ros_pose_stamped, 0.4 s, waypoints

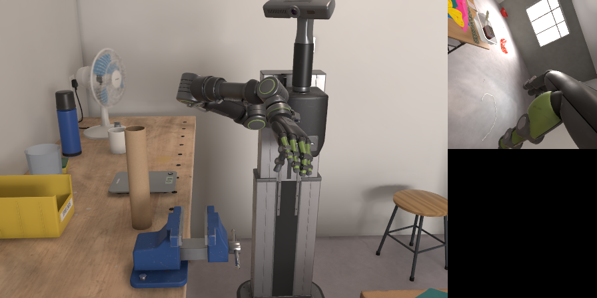R 543 -128 1120, 37 -20 -91, 86 45 25, 83, tips 16 -2 113, 25 100 110, 7 102 114, -11 102 110, -29 98 91. Camera 1442 -328 1498, -94 4 -34, 5 100 0
pose: {position: {x: 0.5430, y: -0.1276, z: 1.1203}, orientation: {x: 0.524, y: 0.825, z: 0.015, w: 0.213}}
gripper: {position: 0.0835}
thumb: {thumb_x: 0.0161, thumb_y: -0.0020, thumb_z: 0.1133}
index: {index_x: 0.0251, index_y: 0.1002, index_z: 0.1097}
middle: {middle_x: 0.0065, middle_y: 0.1022, middle_z: 0.1143}
ring: {ring_x: -0.0114, ring_y: 0.1019, ring_z: 0.1100}
little: {little_x: -0.0293, little_y: 0.0975, little_z: 0.0909}

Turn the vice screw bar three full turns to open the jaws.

pose: {position: {x: 0.5854, y: -0.1497, z: 1.0753}, orientation: {x: 0.466, y: 0.769, z: -0.147, w: 0.412}}
